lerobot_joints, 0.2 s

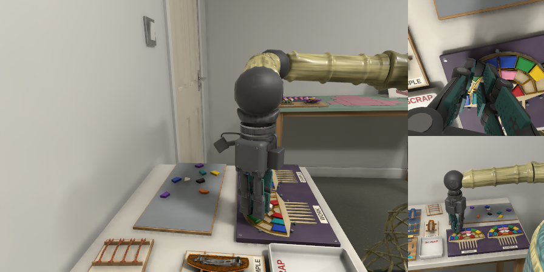R joints 95 0 86 86 95 86 113, 664 290 53, 1 0 -100, -46 -89 0, 14. Torso joints 523. Camera 689 742 338, 16 -94 -29, -99 -15 -4
{"j1.pos": 95.1, "j2.pos": -0.1, "j3.pos": 85.6, "j4.pos": 85.8, "j5.pos": 94.9, "j6.pos": 86.1, "j7.pos": 113.2, "grip.pos": 13, "t1.pos": 522.5}

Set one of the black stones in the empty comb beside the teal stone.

{"j1.pos": 95.4, "j2.pos": -0.2, "j3.pos": 85.2, "j4.pos": 89.0, "j5.pos": 95.6, "j6.pos": 85.2, "j7.pos": 129.9, "grip.pos": 10, "t1.pos": 522.5}
